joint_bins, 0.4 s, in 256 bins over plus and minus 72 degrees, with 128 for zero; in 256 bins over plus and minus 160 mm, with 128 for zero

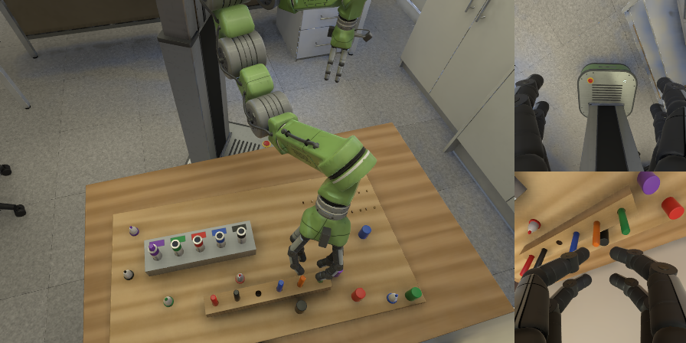R joints 49 32 24 69 113 132 76, 421 -699 156, -2 -43 -90, 100 -2 -1, 23, tips 19 -19 147, 18 19 146, -18 19 146, -18 -19 146. L joints -24 -41 90 66 114 155 -132, 384 59 79, 0 0 -100, 0 -100 0, 126, tips 18 74 147, 18 -74 147, -18 -74 147, -18 74 147. Torso joints 658. Base. Camera 354 -933 831, -13 53 -84, 96 26 2

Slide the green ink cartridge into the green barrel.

124 133 120 123 135 117 140 46 128 128 128 128 128 128 128 128 128 128 128 128 128 128 128 128 128 128 128 255 128 128 128 128 128 128 128 128 128 128 128 128 128 128 128 128
